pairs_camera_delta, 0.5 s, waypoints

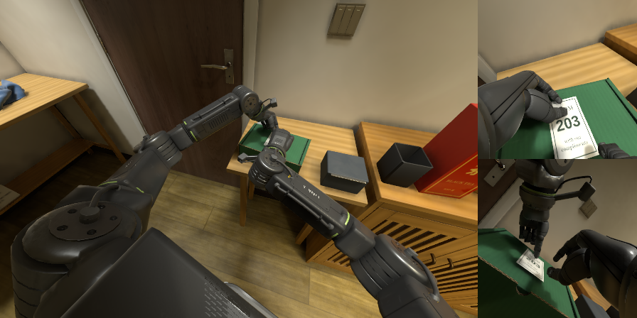R 132 -56 585, 27 8 96, 33 -94 -1, 5, tips 13 29 103, 13 54 104, 5 37 54, -9 36 48, -18 35 44. L 145 -100 663, 47 80 38, -36 56 -74, 2, tips 13 -30 105, 13 -53 106, 5 -36 62, -8 -34 55, -18 -33 50. Base. Camera 508, 0 -68 -73

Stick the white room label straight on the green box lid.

R: position x=+93 y=+8 z=-72 rotation rx=+0.3 ry=+0.6 rz=+0.1 grip=+24 thumb thumb_x=-1 thumb_y=-18 thumb_z=+1 index index_x=-1 index_y=+13 index_z=+1 middle middle_x=+0 middle_y=-1 middle_z=+7 ring ring_x=+0 ring_y=-1 ring_z=+6 little little_x=+0 little_y=-1 little_z=+4 | L: position x=-21 y=+39 z=-27 rotation rx=-0.8 ry=+0.0 rz=+0.5 grip=+1 thumb thumb_x=+0 thumb_y=+0 thumb_z=+0 index index_x=-1 index_y=+1 index_z=-1 middle middle_x=+0 middle_y=+0 middle_z=+0 ring ring_x=+0 ring_y=+0 ring_z=-1 little little_x=+1 little_y=+0 little_z=-1 | base forward=+0 left=+0 turn_left=+0.0
